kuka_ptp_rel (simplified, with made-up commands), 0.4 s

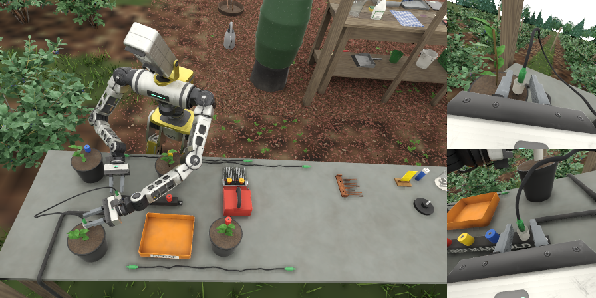R joints 27 27 -54 110 -4 -46 45, 515 -21 83, 83 43 -37, 45 -89 -1, 36. L joints 62 12 -54 46 120 -24 -71, 722 5 181, 67 -73 -14, -74 -67 0, 36. Torso joints 417. Base. Camera 1066 605 1295, -63 -16 -76, -35 93 9

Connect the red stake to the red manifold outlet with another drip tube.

R: PTP_REL {A1 3.63, A2 4.13, A3 -1.65, A4 7.37, A5 8.21, A6 -8.56, A7 -4.59}
L: PTP_REL {A1 0.14, A2 13.18, A3 -5.35, A4 13.95, A5 -2.68, A6 -2.90, A7 8.63}
SET_torso({t1 1.2})
